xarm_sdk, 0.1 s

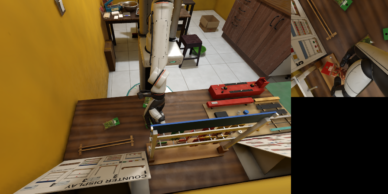R 697 -93 101, 84 23 -49, -39 -38 -84, 24, tips 24 35 154, 24 96 157, 9 64 89, -14 60 79, -31 60 72. Base. Camera 940 -200 743, -60 9 -79, 13 99 1
arm.set_servo_cartesian([697.4, -93.0, 101.4, -120.4, -13.1, -66.7])
arm.set_gripper_position(147)
arm.move_thumb(23.8, 35.2, 154.2)
arm.move_index(23.9, 96.0, 157.0)
arm.move_middle(9.3, 64.2, 88.8)
arm.move_ring(-14.0, 60.1, 79.4)
arm.move_little(-31.2, 59.7, 72.0)
base.move(0.0, 0.0, 0.0)

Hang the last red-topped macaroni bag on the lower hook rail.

arm.set_servo_cartesian([690.4, -64.7, 94.9, -114.6, -19.6, -68.6])
arm.set_gripper_position(52)
arm.move_thumb(24.1, 40.5, 152.8)
arm.move_index(24.9, 89.0, 154.0)
arm.move_middle(9.3, 64.3, 88.7)
arm.move_ring(-14.2, 60.3, 79.1)
arm.move_little(-30.7, 59.7, 72.0)
base.move(0.0, -0.1, 0.0)
